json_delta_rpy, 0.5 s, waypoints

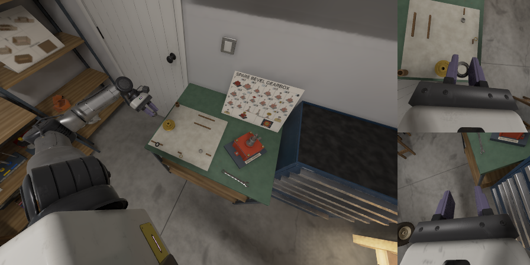R 448 -392 1154, -19 71 -68, 97 26 0, 44. L 311 537 1078, 27 -69 -67, -93 -36 0, 24. Base. Head 49 61. Camera 204 49 1636, 32 37 -87, 75 -66 0

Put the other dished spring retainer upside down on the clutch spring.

{"right": {"position": {"x": -0.9, "y": 0.1, "z": -0.6}, "rotation": {"roll": 0.7, "pitch": -0.1, "yaw": -0.1}}, "left": {"position": {"x": -0.5, "y": 0.3, "z": 0.1}, "rotation": {"roll": 0.1, "pitch": 0.1, "yaw": 0.0}, "grip": 0.17}, "base": {"forward": 71.5, "left": 32.0, "turn_left": 11.6}}
